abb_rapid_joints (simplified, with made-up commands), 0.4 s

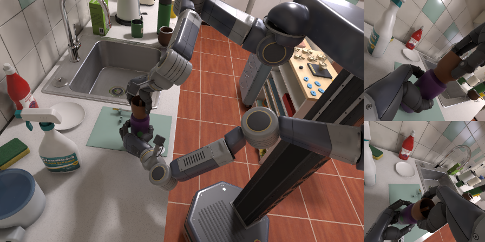R joints 46 98 -98 101 66 -101 124, 484 -290 193, 0 1 -100, 32 -95 -1, 50, tips 9 14 124, 25 78 125, 7 80 125, -10 43 56, -22 42 51. L joints -51 66 113 34 -4 -68 -39, 483 -288 93, -51 -83 -24, -85 52 1, 58, tips 14 -11 124, 24 -83 125, 6 -84 125, -10 -43 56, -22 -42 51. Torso joints 698. Base. Camera 661 214 720, -39 -56 -73, -89 43 14
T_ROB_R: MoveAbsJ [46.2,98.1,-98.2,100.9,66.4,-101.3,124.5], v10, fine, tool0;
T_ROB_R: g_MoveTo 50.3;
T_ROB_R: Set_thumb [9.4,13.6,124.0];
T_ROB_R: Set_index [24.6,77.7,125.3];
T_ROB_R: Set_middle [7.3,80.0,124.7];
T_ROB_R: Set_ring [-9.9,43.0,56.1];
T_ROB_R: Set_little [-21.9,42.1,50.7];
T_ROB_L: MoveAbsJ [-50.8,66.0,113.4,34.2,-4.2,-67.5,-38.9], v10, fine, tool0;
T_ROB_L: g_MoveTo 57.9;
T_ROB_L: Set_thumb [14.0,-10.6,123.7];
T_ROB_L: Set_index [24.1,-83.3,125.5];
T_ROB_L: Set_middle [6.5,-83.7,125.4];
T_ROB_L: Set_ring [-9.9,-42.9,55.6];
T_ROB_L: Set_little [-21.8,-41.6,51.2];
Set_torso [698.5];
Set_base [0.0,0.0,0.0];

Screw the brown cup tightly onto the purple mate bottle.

T_ROB_R: MoveAbsJ [44.4,98.7,-100.0,98.6,68.9,-102.3,128.8], v30, fine, tool0;
T_ROB_R: g_MoveTo 34.9;
T_ROB_R: Set_thumb [27.5,58.6,108.9];
T_ROB_R: Set_index [21.4,58.2,121.4];
T_ROB_R: Set_middle [5.6,59.2,118.8];
T_ROB_R: Set_ring [-10.0,43.2,56.1];
T_ROB_R: Set_little [-21.6,42.1,50.5];
T_ROB_L: MoveAbsJ [-51.4,66.1,113.8,35.2,-3.6,-67.3,-39.3], v10, fine, tool0;
T_ROB_L: g_MoveTo 43.1;
T_ROB_L: Set_thumb [19.0,-41.6,117.7];
T_ROB_L: Set_index [22.3,-66.9,123.3];
T_ROB_L: Set_middle [5.7,-66.2,120.6];
T_ROB_L: Set_ring [-10.1,-43.2,55.2];
T_ROB_L: Set_little [-21.3,-41.1,51.6];
